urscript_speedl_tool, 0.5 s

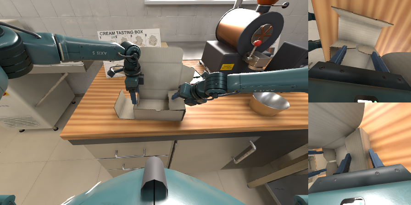R 121 364 407, -33 77 54, 91 41 -4, 54. L -90 358 427, -1 100 2, 4 -2 100, 75. Base. Head 0 44. Camera 438, 0 69 73, 100 0 0

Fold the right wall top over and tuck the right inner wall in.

speedl(in_tool([-0.029, 0.029, 0.050, -0.54, 0.01, -0.35]), a=5) # right
rq_move(226) # right
speedl(in_tool([0.000, 0.000, 0.000, 0.00, 0.00, 0.00]), a=5) # left
rq_move(80) # left
set_base([0.000, 0.000, 0.000])
set_head([0.00, 0.00])
